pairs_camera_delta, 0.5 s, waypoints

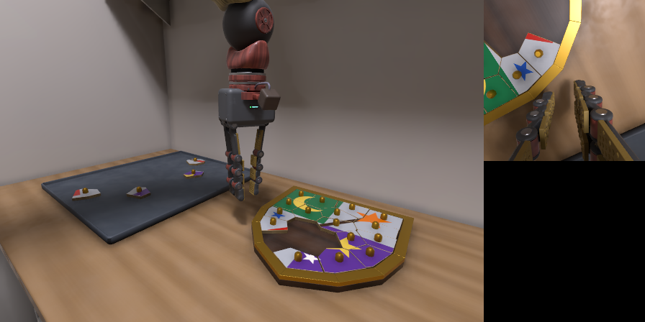R 7 47 479, -1 96 28, -90 11 -41, 24. Base. Camera 265, 1 -96 -29

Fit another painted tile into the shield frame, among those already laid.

position x=-94 y=-48 z=+153 rotation rx=+0.2 ry=+5.0 rz=+1.9 | base forward=+0 left=+0 turn_left=+0.0
